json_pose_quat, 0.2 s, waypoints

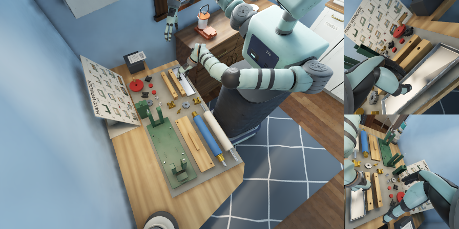R 450 -310 316, 0 0 -100, 77 64 0, 81, tips 13 -10 103, 18 89 104, 3 90 105. L 434 -220 56, 0 1 -100, -100 0 0, 24, tips 12 -21 104, 18 -57 105, 3 -58 106. Base. Camera 740 396 875, -14 -43 -89, -91 41 -6
{"right": {"position": [0.450, -0.310, 0.316], "rotation": [0.002, 0.424, 0.906, 0.000], "gripper": 0.081, "thumb": [0.013, -0.010, 0.103], "index": [0.018, 0.089, 0.104], "middle": [0.003, 0.090, 0.105]}, "left": {"position": [0.434, -0.220, 0.056], "rotation": [0.001, -0.708, 0.706, 0.004], "gripper": 0.024, "thumb": [0.012, -0.021, 0.104], "index": [0.018, -0.057, 0.105], "middle": [0.003, -0.058, 0.106]}, "base": [0.000, 0.000, 0.000]}

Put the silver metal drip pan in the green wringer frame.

{"right": {"position": [0.451, -0.309, 0.316]}, "left": {"position": [0.434, -0.221, 0.051], "rotation": [-0.001, -0.707, 0.707, 0.001], "index": [0.018, -0.058, 0.105]}}
